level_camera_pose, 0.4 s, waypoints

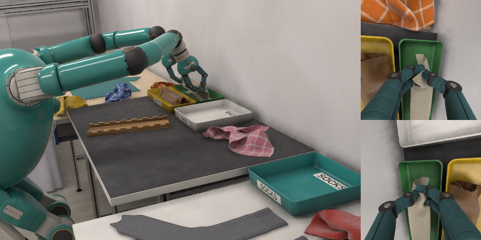R 46 430 1767, 40 91 15, -85 42 -32, 0, tips 0 -10 145, 12 -1 145, -12 5 147. L -22 429 1955, 40 91 15, 85 -42 32, 0, tips 0 9 145, 12 -1 146, -12 -5 147. Base. Camera 498, -2 30 95, 100 8 0
R512608692540591515415542468000t500500500i500500500m500500500 L494607739540591515585458532000t500500500i500500500m500500500 B500500500

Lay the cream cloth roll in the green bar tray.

R514609693540591515415543468000t500522488i500485491m500481490 L497609740540591514585458532000t500477487i500514492m500519490
